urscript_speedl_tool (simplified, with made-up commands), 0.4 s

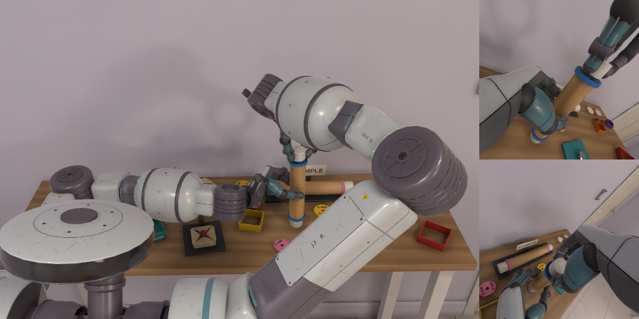R 139 742 1040, -1 100 1, 84 0 54, 29, tips 21 34 153, 34 84 155, 8 82 154. L 136 872 1041, 88 45 14, 15 1 -99, 36, tips 22 -29 153, 33 -85 154, 10 -86 154. Camera 1015, -2 59 81, 100 3 0

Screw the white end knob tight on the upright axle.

right: speedl(in_tool([0.001, -0.001, 0.002, 0.00, -0.01, 0.04]), a=5)
right: rq_move(224)
right: set_thumb([0.000, 0.000, 0.000])
right: set_index([0.000, 0.000, 0.000])
right: set_middle([0.000, 0.000, 0.000])
left: speedl(in_tool([0.000, 0.000, 0.000, 0.00, 0.00, 0.00]), a=5)
left: rq_move(209)
left: set_thumb([0.000, 0.000, 0.000])
left: set_index([0.000, 0.000, 0.000])
left: set_middle([0.000, 0.000, 0.000])
